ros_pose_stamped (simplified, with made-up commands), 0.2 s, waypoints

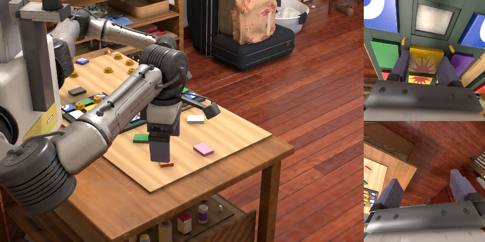R 460 -203 359, 0 0 -100, 0 -100 0, 94. L 277 652 38, 0 0 -100, -65 -76 0, 55. Base. Camera 684 -1209 991, -16 86 -49, 98 18 -1
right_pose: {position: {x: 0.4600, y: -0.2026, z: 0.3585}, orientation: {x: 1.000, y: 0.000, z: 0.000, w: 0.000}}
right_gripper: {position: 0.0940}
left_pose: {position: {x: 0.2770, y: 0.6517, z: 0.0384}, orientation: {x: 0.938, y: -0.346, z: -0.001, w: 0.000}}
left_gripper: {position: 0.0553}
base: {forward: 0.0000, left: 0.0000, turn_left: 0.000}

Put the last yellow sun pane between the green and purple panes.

right_pose: {position: {x: 0.4596, y: -0.2028, z: 0.3587}, orientation: {x: 1.000, y: 0.000, z: 0.000, w: 0.000}}
left_pose: {position: {x: 0.2768, y: 0.6518, z: 0.0362}, orientation: {x: 0.938, y: -0.346, z: -0.002, w: 0.000}}
left_gripper: {position: 0.0623}
base: {forward: 0.0003, left: -0.0003, turn_left: 0.000}
